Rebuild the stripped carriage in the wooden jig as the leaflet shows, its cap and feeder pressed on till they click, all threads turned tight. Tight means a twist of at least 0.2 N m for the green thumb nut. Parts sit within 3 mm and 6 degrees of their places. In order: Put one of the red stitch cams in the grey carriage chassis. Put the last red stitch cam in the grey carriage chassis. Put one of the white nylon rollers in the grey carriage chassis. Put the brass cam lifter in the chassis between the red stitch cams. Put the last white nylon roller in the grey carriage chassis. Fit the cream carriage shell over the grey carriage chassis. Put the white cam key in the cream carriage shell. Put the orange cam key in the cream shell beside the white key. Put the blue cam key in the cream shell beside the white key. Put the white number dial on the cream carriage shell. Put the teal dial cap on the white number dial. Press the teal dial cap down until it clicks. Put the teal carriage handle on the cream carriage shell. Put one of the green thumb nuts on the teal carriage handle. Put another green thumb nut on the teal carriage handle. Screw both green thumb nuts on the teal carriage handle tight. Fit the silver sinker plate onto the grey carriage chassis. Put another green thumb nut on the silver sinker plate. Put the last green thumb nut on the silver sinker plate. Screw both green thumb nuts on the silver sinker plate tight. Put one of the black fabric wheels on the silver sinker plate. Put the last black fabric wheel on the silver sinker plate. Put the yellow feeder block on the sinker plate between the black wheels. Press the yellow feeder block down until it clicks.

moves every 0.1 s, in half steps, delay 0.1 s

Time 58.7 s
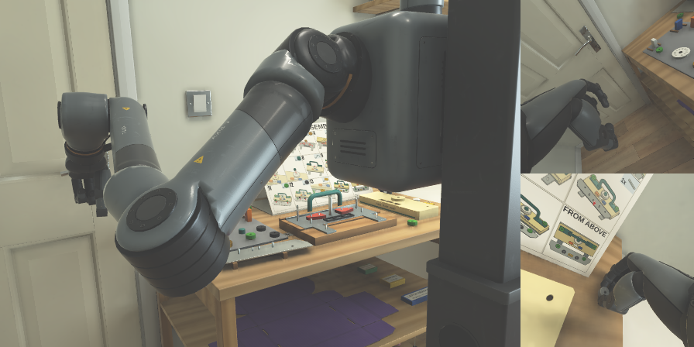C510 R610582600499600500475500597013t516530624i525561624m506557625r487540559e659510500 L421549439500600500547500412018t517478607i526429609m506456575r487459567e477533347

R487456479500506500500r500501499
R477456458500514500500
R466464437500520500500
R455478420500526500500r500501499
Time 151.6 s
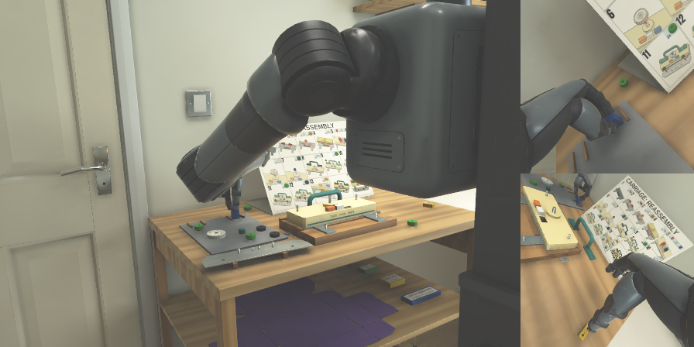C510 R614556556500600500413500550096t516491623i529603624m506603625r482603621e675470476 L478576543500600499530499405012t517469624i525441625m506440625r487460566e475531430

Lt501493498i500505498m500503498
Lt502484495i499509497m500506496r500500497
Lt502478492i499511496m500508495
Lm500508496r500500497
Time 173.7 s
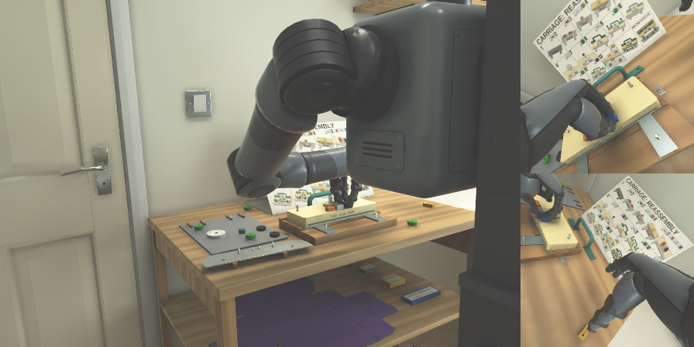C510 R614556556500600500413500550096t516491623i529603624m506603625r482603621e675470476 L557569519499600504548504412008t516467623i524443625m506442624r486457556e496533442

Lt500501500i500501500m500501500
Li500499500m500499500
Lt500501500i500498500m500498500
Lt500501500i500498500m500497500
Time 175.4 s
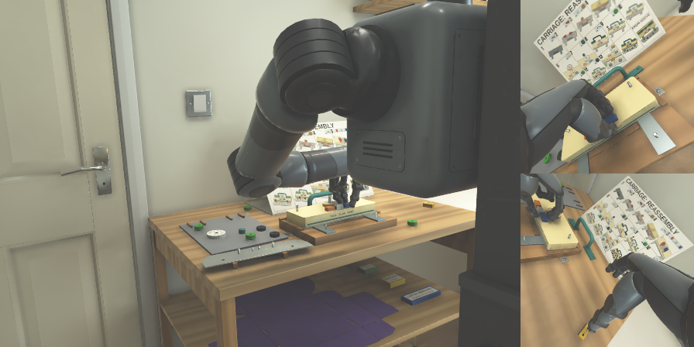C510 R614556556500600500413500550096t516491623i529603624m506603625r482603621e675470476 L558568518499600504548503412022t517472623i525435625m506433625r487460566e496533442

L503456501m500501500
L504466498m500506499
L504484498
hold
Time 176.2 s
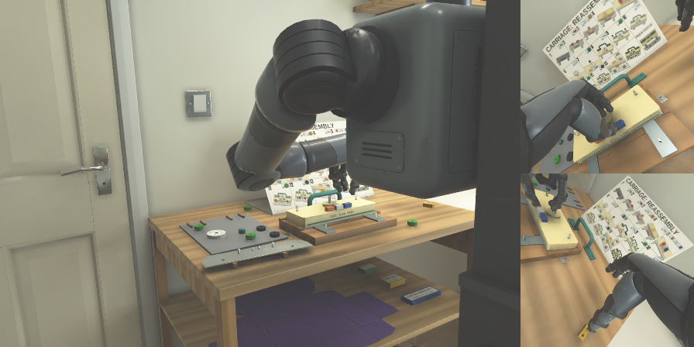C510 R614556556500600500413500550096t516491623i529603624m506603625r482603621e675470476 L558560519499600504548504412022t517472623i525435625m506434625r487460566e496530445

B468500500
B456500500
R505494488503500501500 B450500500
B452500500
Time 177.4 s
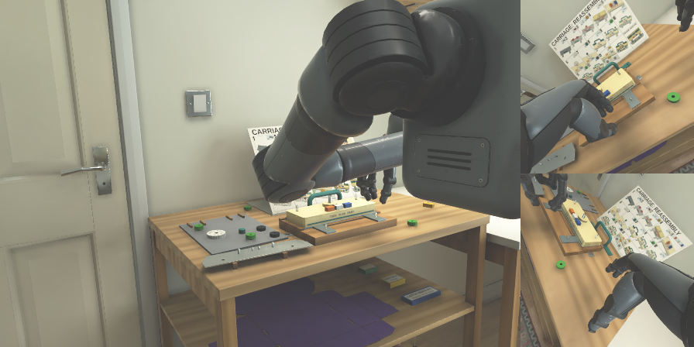C510 R627556531500600500413500550096t516491623i529603624m506603625r482603621e688470451 L571560493500600504548504412022t517472623i525435625m506434625r487460566e509530419

hold
hold
R489504519 L479492504500502500500t500505500i500495499m500495499e479484502
R479502538 L457482504500504500500t500510500i501489499m500490499e458478497
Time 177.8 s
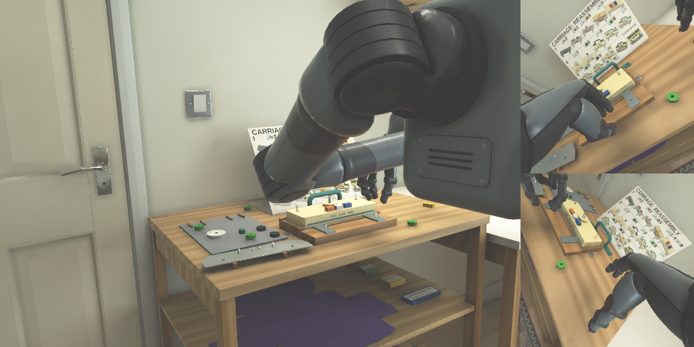C510 R627556531500600500413500550096t516491623i529603624m506603625r482603621e688470451 L571560493500600504548504412022t517472623i525435625m506434625r487460566e510530419

R467502555 L428492508500506500500t500515500i501485500m500485500e444486482
R461502565 L406510509497508499500t500515500i501486500m500486500e433494465
R459502570 L395518510497508499500t500510500i501491500e429494457
R461504569 L395516509497508499500
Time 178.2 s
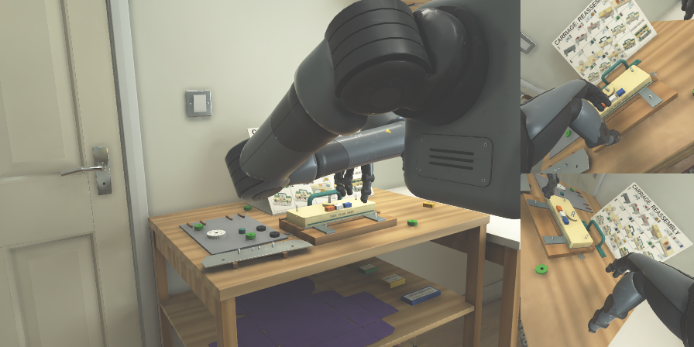C510 R620556544500600500413500550096t516491623i529603624m506603625r482603621e684477460 L554559495500600503543503410055t517489624i527418625m506417625r487460566e498528415

R465504560 L395518509497508499500
R473502549 L395516510500508500500
R485500528 L395518509500508500500
L395518509498510501500e451478456
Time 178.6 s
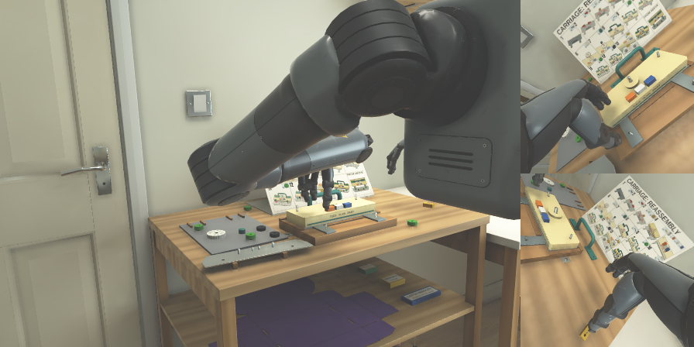C510 R613556556500600500413500550096t516491623i529603624m506603625r482603621e676485470 L532562497500600503537502407060t516492624i527415624m506415624r487460566e485527405

L395518509498510501500
L397516510500508500500
L395518510500508500500
L395518510500508500500
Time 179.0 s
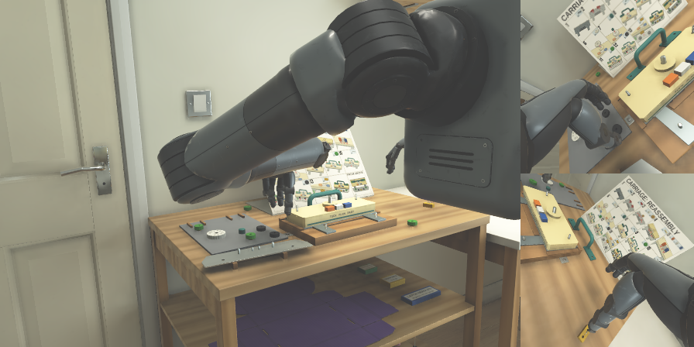C510 R613556556500600500413500550096t516491623i529603624m506603625r482603621e675486470 L509565499500600502530501405060t516492624i527415624m506415624r487460566e476523395

L395516509500508500500
R500502500 L395516509498508501500
L395518509498508501500e483474488
L397518510500508500500e487474496
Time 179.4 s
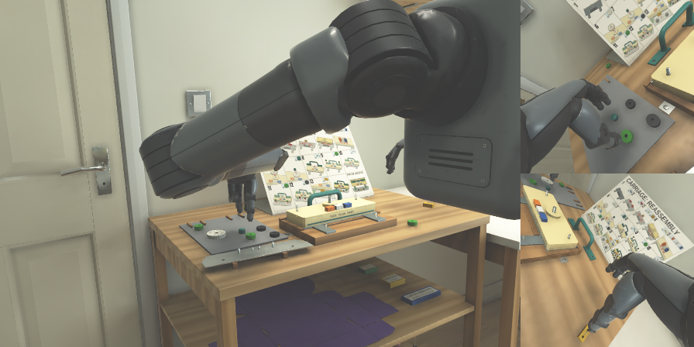C510 R613556556500600500413500550096t516491623i529603624m506603625r482603621e675486470 L486569501500600500524500403060t516492624i527415624m506415624r487460566e471520390

L406520509500508500500
L423524508500506500500
L453532504
L481536503
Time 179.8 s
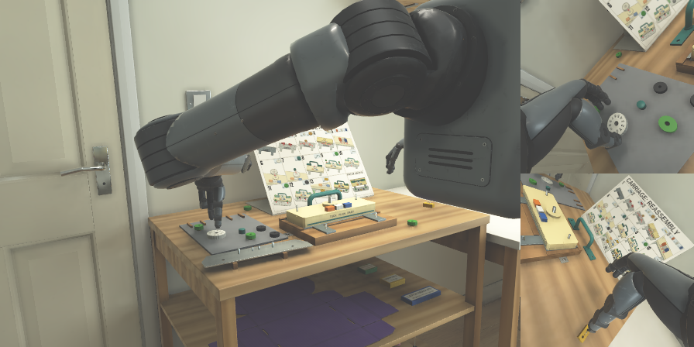C510 R613556556500600500413500550096t516491623i529603624m506603625r482603621e675486470 L468574503500600500519500402060t516492624i527415624m506415624r487460566e469516390

L497526499
hold
hold
hold
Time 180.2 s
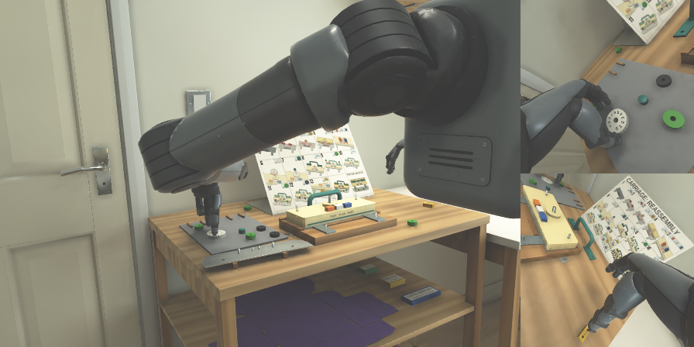C510 R613556556500600500413500550096t516491623i529603624m506603625r482603621e675486470 L467578503500600500519500402060t516492624i527415624m506415624r487460566e470518391

L503512501500502500500
L507522501
L506526499
L504520498
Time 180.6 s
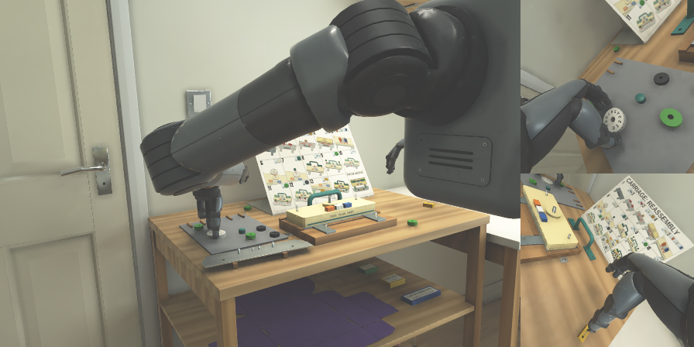C510 R613556556500600500413500550096t516491623i529603624m506603625r482603621e675486470 L468580503500600500518500402060t516492624i527415624m506415624r487460566e471519391

L502512499
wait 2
Lt501500500
Lt501496500i500503500m500503500
Lt501494500i499505500m500505500
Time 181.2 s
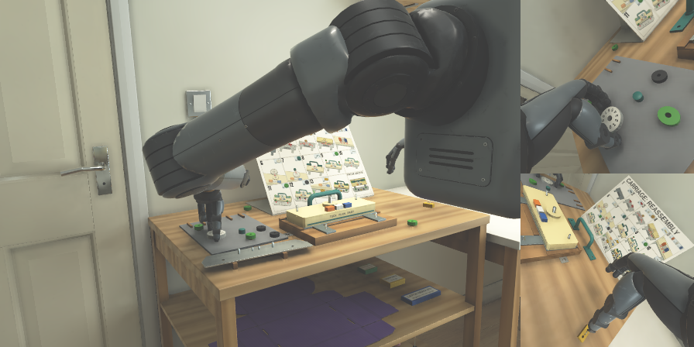C510 R613556556500600500413500550096t516491623i529603624m506603625r482603621e675486470 L468582503500600500518500402060t516492623i527415624m506415624r487460566e472520391

Li499505500
L498504501500500500500i500505500m500505500
Lt500495500i500505500m500505500
Lt500495500i500505500m500505500
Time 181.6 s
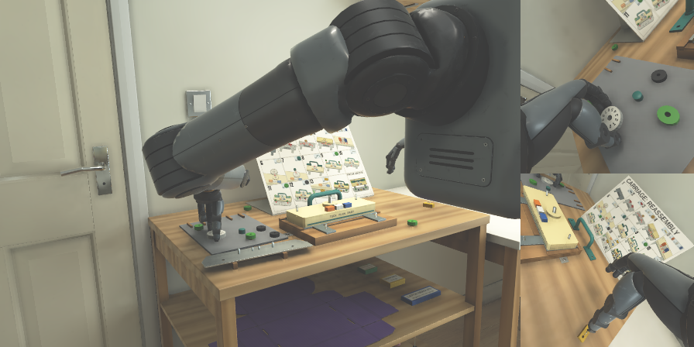C510 R613556556500600500413500550096t516491623i529603624m506603625r482603621e675486470 L468582503500600500518500402054t516490623i527420625m506420624r487460566e472520391

Lt500495500i500505500m500505500
L500506500t500495500i500505500m500505500
Lt501500500i500499500m500505500
Lt501497500i500501500m500500499
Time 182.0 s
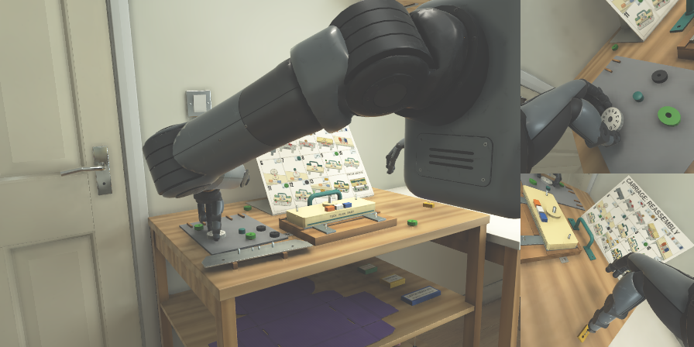C510 R613556556500600500413500550096t516491623i529603624m506603625r482603621e675486470 L468582503500600500518500402045t516487624i526425625m506426625r487460566e472520391

Lt501492499i500503499m500501499r500500499
Lt501489499i500504499m500503499r500500497
hold
Li500504500r500500497
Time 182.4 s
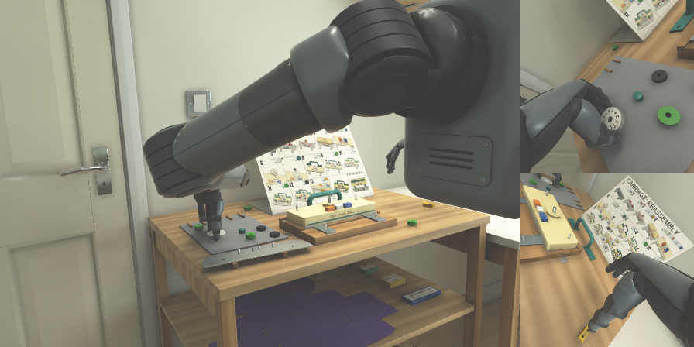C510 R613556556500600500413500550096t516491623i529603624m506603625r482603621e675486470 L468582503500600500518500402044t516487623i526425624m506427624r487460564e472520391

Lt501489499i500505500m500504499r500500497
Lr500500497
Lr500500497
L500504500
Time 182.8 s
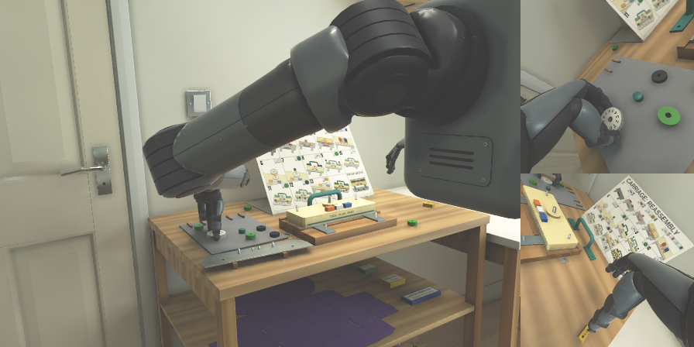C510 R613556556500600500413500550096t516491623i529603624m506603625r482603621e675486470 L468582503500600500518500402043t516487623i526426625m506427624r487460561e472520391

L500492500r500499497
L504480503500502500500
L522474507500506500500
L544476511500512500500r500499499
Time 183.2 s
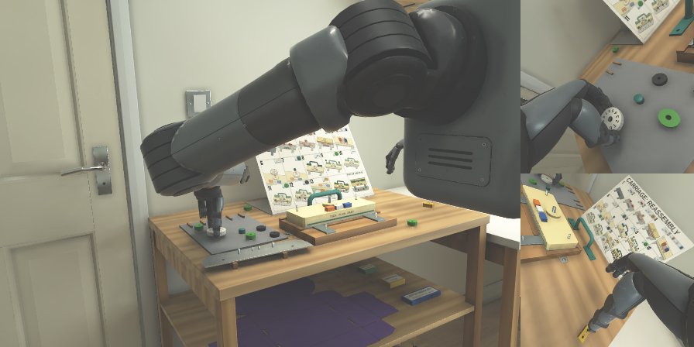C510 R613556556500600500413500550096t516491623i529603624m506603625r482603621e675486470 L469579504500600500517500401043t516486623i526426625m506427624r487459557e471519391

L567476518500518500500
L583474523500524500500e504484525
L593470525498528501500
L598468525498528501500
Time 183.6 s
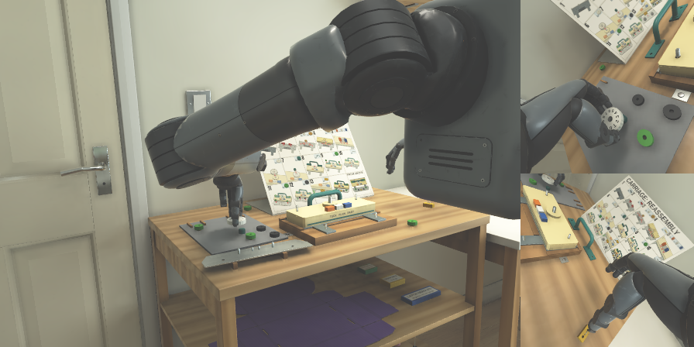C510 R613556556500600500413500550096t516491623i529603624m506603625r482603621e675486470 L484573508500600500502500400043t516486623i526426625m506427624r487458557e472517394

L602468524500528500500
L602468524500528500500
L601468527500528500500
L600470525499528498500
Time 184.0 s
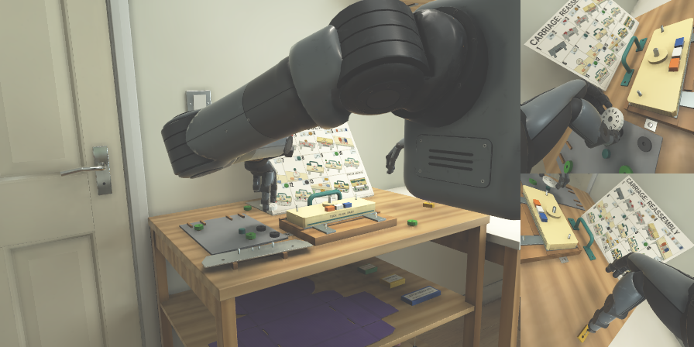C510 R613556556500600500413500550096t516491623i529603624m506603625r482603621e675486470 L506566513500600500480499402043t516486623i526426625m506427624r487458557e476515402

L600468525500528500500e531476547
L599466526500528500500e536476549
L600466525500530500500e541476551
L599472524502528499500e545480549
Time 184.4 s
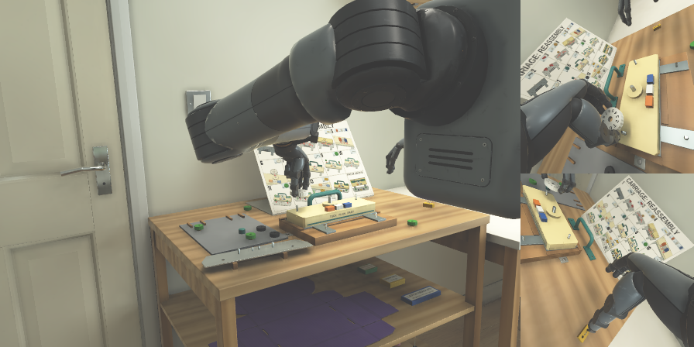C510 R613556556500600500413500550096t516491623i529603624m506603625r482603621e675486470 L525559518500600499462499407043t516486623i526426625m506427624r487458557e483512413

L588490523502524499500e547486544
L571512520500520500500
L542530512500512500500
L517536503502506499500
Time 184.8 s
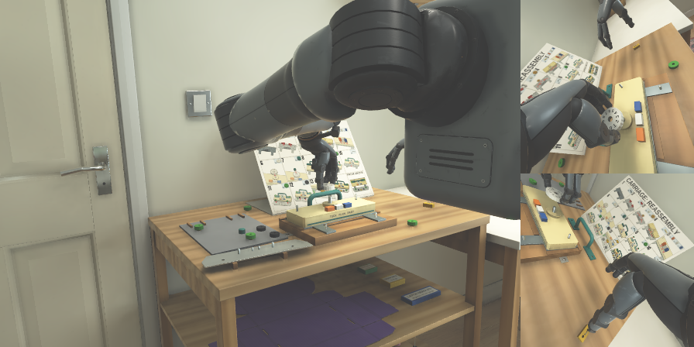C510 R613556556500600500413500550096t516491623i529603624m506603625r482603621e675486470 L546557523500600499445499417043t516486623i526425625m506427624r487458557e494509422

L502526499
hold
L500502500
hold
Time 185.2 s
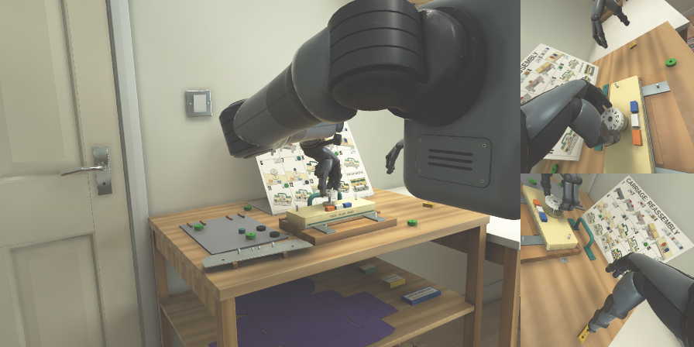C510 R613556556500600500413500550096t516491623i529603624m506603625r482603621e675486470 L546562523500600500443500418043t516486623i526425625m506427624r487458557e496511423

hold
L503504501499500498500
L505506502500500496500
L505508502
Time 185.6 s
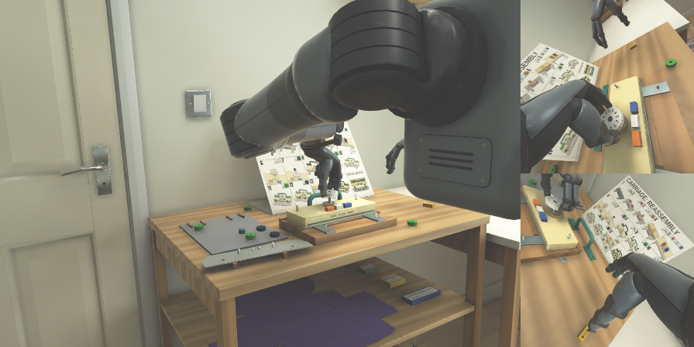C510 R613556556500600500413500550096t516491623i529603624m506603625r482603621e675486470 L547562523501600500443500418043t516486623i526425625m506427624r487458557e496512423

L502508499
L500510500
L498510501
L500512500
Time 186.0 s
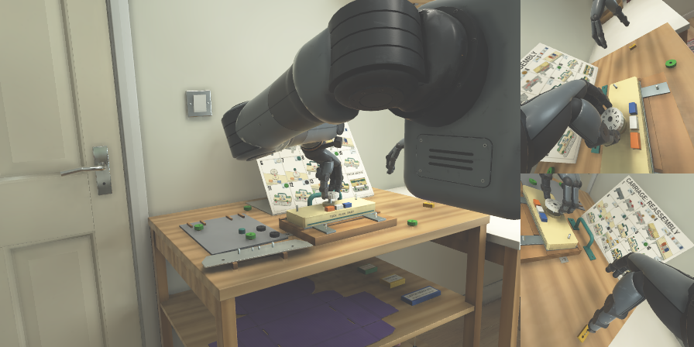C510 R613556556500600500413500550096t516491623i529603624m506603625r482603621e675486470 L547563524502600500443501418043t516486623i526426625m506427624r487458557e497513423

L499514498
L499518498
L500522500
hold
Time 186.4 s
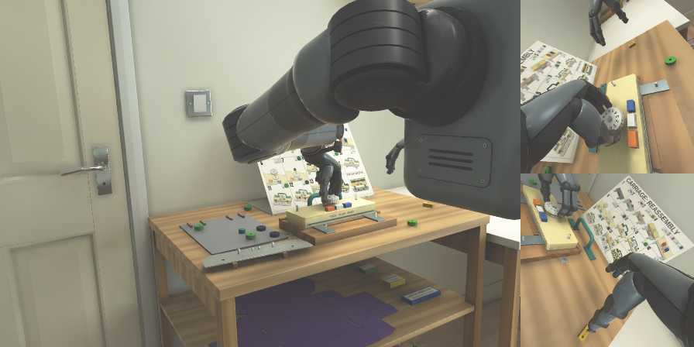C510 R613556556500600500413500550096t516491623i529603624m506603625r482603621e675486470 L547566524502600500443501418043t516486623i526425625m506427624r487458557e497514423

L500506500
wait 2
Lt500495500i500503500m500502500
Lt500501500i500501500m500501500
Li500499500m500499500
Lt500501500i500498500m500498500
Lt500502500i500497500m500497500
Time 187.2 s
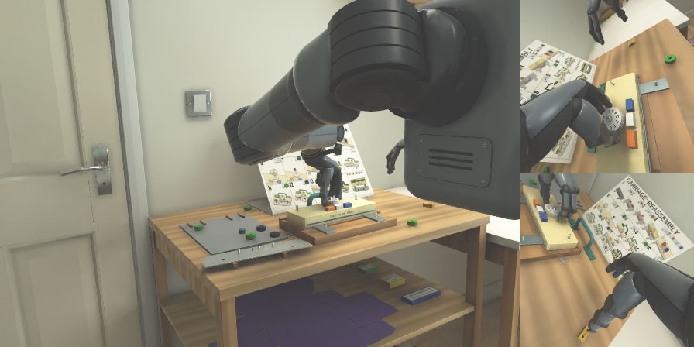C510 R613556556500600500413500550096t516491623i529603624m506603625r482603621e675486470 L547568524502600500443501418046t516488623i526424625m506426624r487458557e498514423

Lt500503500i500497500m500497500
Lt500504500i501494500m500493500r500501504
Lt501501500r500501505
Lt501499500r500501505
Lr500501505
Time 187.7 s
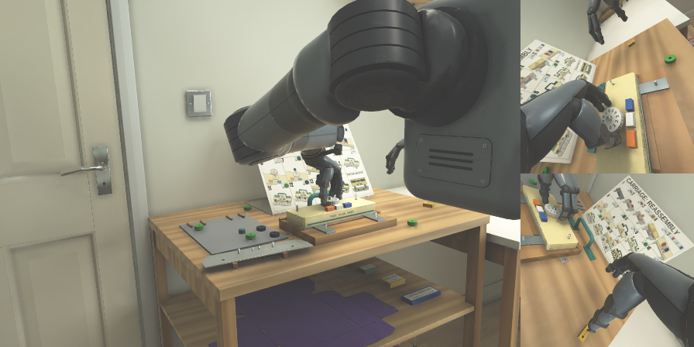C510 R613556556500600500413500550096t516491623i529603624m506603625r482603621e675486470 L547568524502600500443501418055t516491623i527419625m506420625r487459559e498514423

Lm500499500r500501505
Lt500499500
hold
hold
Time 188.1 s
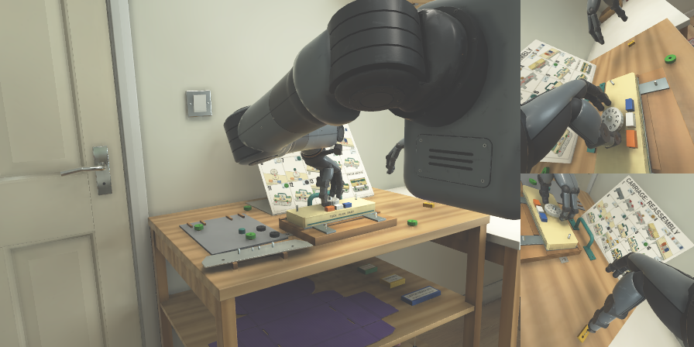C510 R613556556500600500413500550096t516491623i529603624m506603625r482603621e675486470 L547568524502600500443501418055t517489623i527417625m506417625r487460566e498514423

L497474499t500494500i500505500m500506500
L489450496500496500500t500488500i499511500m500511500
L460454491500488500500t500488500i499512500m500512500
L428478483500478500500t500498500i500501500m500501500e449486470
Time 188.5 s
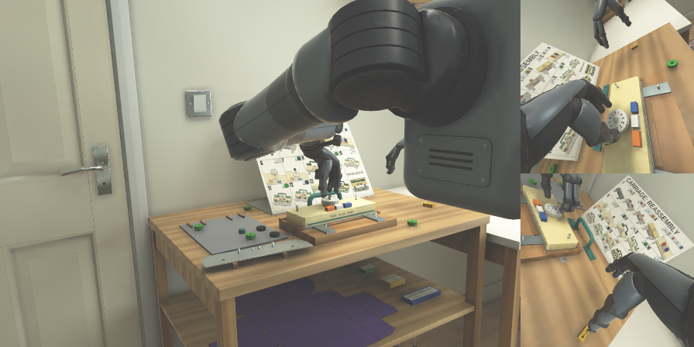C510 R613556556500600500413500550096t516491623i529603624m506603625r482603621e675486470 L545561523502600500445501416040t517481623i526425625m506425625r487460566e496512422

L410506476500472500500t500494499i500503499m500503499r500500498
L404524475500472500500t500498500i500503500m500503500r500500501
L404534475498472501500t500497500r500500501
L404534475498470501500t500499500i500502500m500501500r500500501
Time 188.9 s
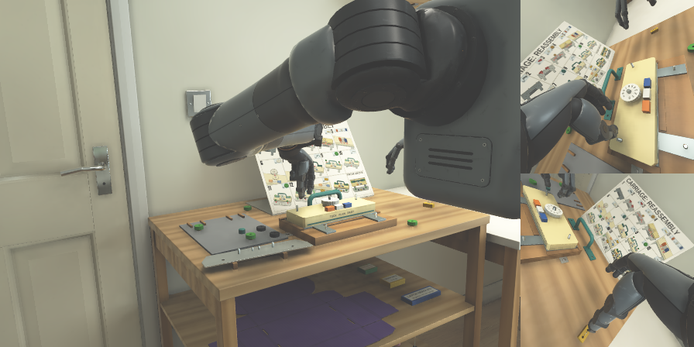C510 R613556556500600500413500550096t516491623i529603624m506603625r482603621e675486470 L529561519502600501461501408030t517476623i526429625m506429624r487460566e485513414

L404534475500470500500
L404532475500470500500
L404532475498470501500e473506460
L405532476499472503500e475502463
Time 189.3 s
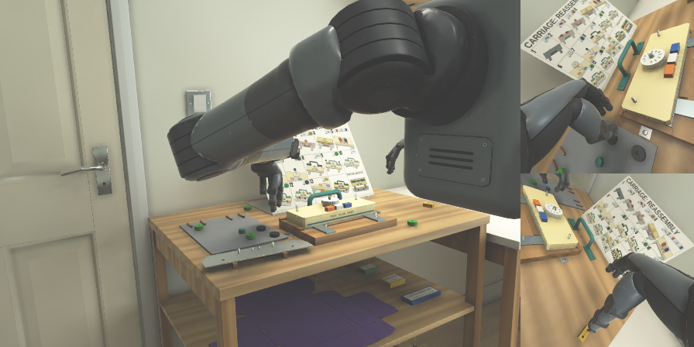C510 R613556556500600500413500550096t516491623i529603624m506603625r482603621e675486470 L508568514501600500483500402028t517475623i526431625m506431624r487460567e478517404

L415530478501474502500e479502468
L427526481500476500500
L448526486500484500500
L469526491501492502500
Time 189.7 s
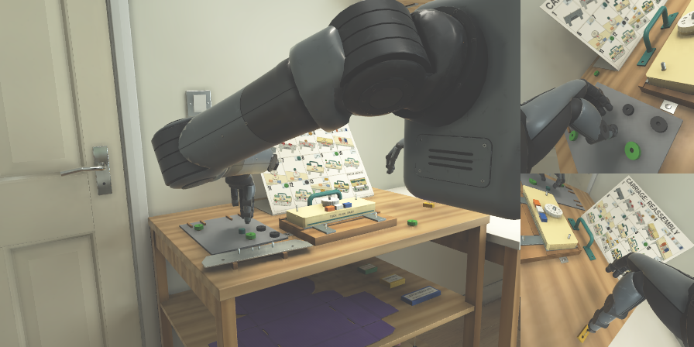C510 R613556556500600500413500550096t516491623i529603624m506603625r482603621e675486470 L487574509501600500504500400028t517475623i526431625m506430624r487460567e473518397

L487518497501496502500
L497508499498498501500
hold
hold
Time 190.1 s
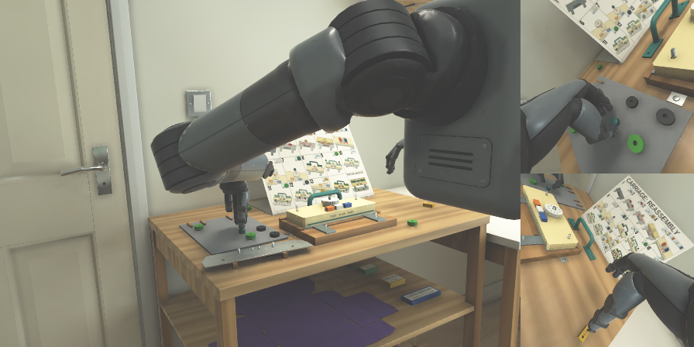C510 R613556556500600500413500550096t516491623i529603624m506603625r482603621e675486470 L485577508500600500507500400028t517475623i526431625m506430624r487460567e473519395

L500512500
L498520501499502498500
L499522498
L500518500
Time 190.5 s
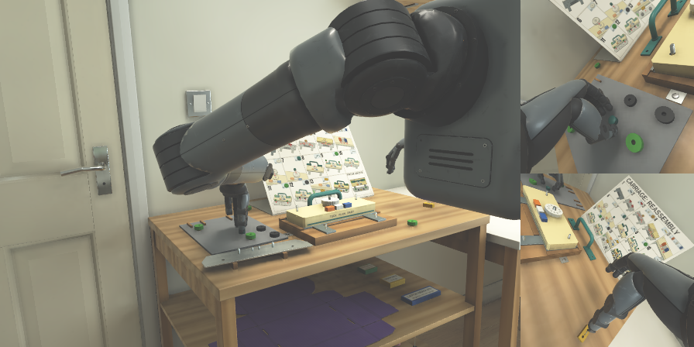C510 R613556556500600500413500550096t516491623i529603624m506603625r482603621e675486470 L485580508501600499506499400028t517475623i526431625m506430624r487460567e474520396

L500512500
hold
hold
Lt500497500i500505500m500504500
hold
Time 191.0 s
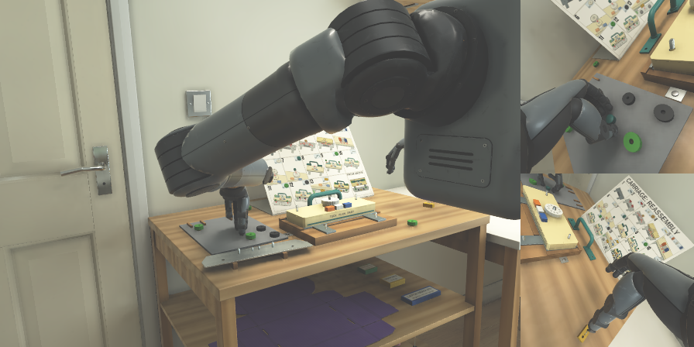C510 R613556556500600500413500550096t516491623i529603624m506603625r482603621e675486470 L485582508501600499506499400028t517475623i526431625m506431624r487460567e474521396

Li500505500m500504500
Lt500497500i500505500m500504500
Li500505500m500504500
Lt500497500i500505500m500504500
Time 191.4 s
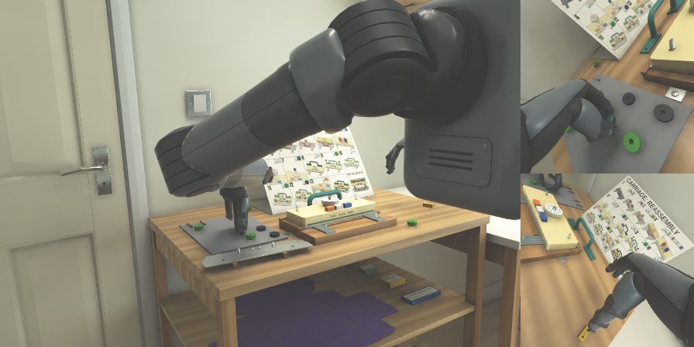C510 R613556556500600500413500550096t516491623i529603624m506603625r482603621e675486470 L485582508501600499506499400018t517472623i525438625m506436624r487460567e474521396

Lt500497500i500505500m500504500
Lt500499501i500502500m500504501
Lt500502500i500500499m500504500
Lm500505500
